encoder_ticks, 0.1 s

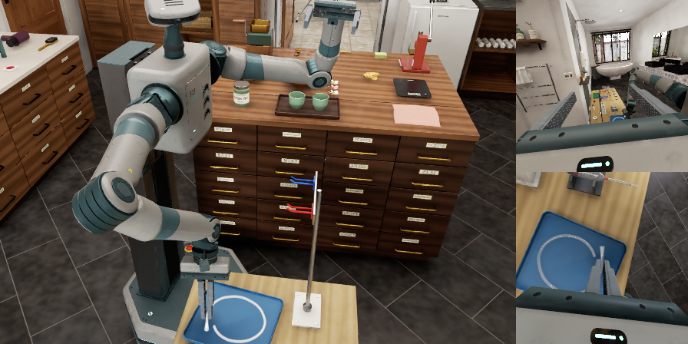R joints -61 108 10 136 -138 66 154, 332 -501 797, 9 -30 -95, -97 -23 -2, 7. L joints 71 30 -10 111 -68 76 -2, 517 98 1438, 6 -99 -9, -100 -6 4, 128. Torso joints 722. Camera 696 -1223 1833, -24 79 -57, 96 29 0
1359,3272,2161,3598,475,2793,3804,7,2851,2393,1930,3306,1275,2909,2020,128,722

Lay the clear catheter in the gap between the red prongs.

1499,3271,2100,3601,524,2782,3682,7,2848,2394,1930,3307,1275,2909,2019,128,724
